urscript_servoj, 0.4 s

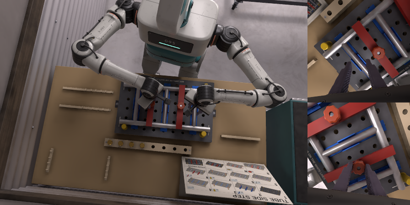R joints 108 16 -98 103 -74 84 16, 387 -13 924, 0 0 -100, 93 -37 0, 35. L joints 94 52 -75 124 102 -103 -125, 357 200 950, 0 0 -100, -32 -95 0, 41. Torso joints 294. Base. Camera 659 94 2110, -23 -8 -97, -30 95 -1
servoj([1.8879, 0.2851, -1.7091, 1.7996, -1.2865, 1.4575, 0.2838]) # right
rq_move(185) # right
servoj([1.6333, 0.9043, -1.3132, 2.1566, 1.7784, -1.8053, -2.1895]) # left
rq_move(174) # left
set_torso([0.294])
set_base([0.000, 0.000, 0.0000])

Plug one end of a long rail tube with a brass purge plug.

servoj([1.9674, 0.2716, -1.7958, 1.7980, -1.2215, 1.3844, 1.1953]) # right
rq_move(204) # right
servoj([1.6337, 0.9032, -1.3133, 2.1558, 1.7787, -1.8059, -2.1891]) # left
set_base([0.000, 0.000, -0.0003])
